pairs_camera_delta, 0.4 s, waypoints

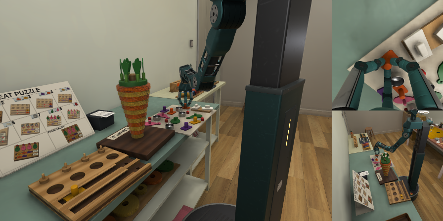R 132 -45 1397, 3 95 30, -10 30 -95, 16, tips 0 -16 153, 13 8 154, -15 9 153. Base. Camera 1185, -3 -95 -30

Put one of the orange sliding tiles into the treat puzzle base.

position x=-3 y=-27 z=-15 rotation rx=-0.1 ry=+0.0 rz=+0.0 grip=-16 thumb thumb_x=+0 thumb_y=+17 thumb_z=-11 index index_x=-21 index_y=-12 index_z=-16 middle middle_x=+22 middle_y=-12 middle_z=-15 | base forward=+0 left=+0 turn_left=+0.0
